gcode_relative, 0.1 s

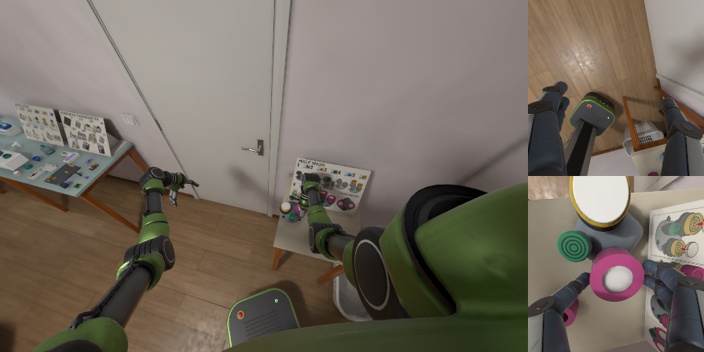R 506 -385 893, 12 -8 -99, 83 -53 14, 70, tips 0 -43 144, 12 45 146, -12 44 146. L 717 221 1031, 5 0 -100, 55 -84 3, 126, tips 0 75 145, 12 -74 147, -12 -74 147. Base. Camera 107 -24 1832, 59 -19 -79, -30 -95 0

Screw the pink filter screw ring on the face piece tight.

T1 G91 G1 X-0.1 Y0.0 Z-0.4 A0.1 B-0.1 C11.2 S71.1
T1 M100 (thumb) 0.0 -0.6 0.9
